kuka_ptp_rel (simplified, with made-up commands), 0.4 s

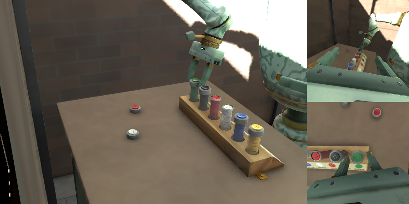R joints 102 44 -121 136 -155 83 74, 383 -167 122, 37 3 -93, 9 -100 0, 52. L joints 4 53 0 117 -68 73 -98, 380 201 270, 14 -99 -7, -99 -13 -10, 110. Torso joints 359. Base. Camera 1031 618 562, -46 -76 -46, -86 51 2

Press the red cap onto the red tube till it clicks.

R: PTP_REL {A1 0.54, A2 -0.72, A3 2.78, A4 -6.52, A5 6.03, A6 -2.93, A7 -5.25}
L: PTP_REL {A1 0.08, A2 -0.02, A3 -0.08, A4 -0.08, A5 -0.03, A6 0.02, A7 -0.01}
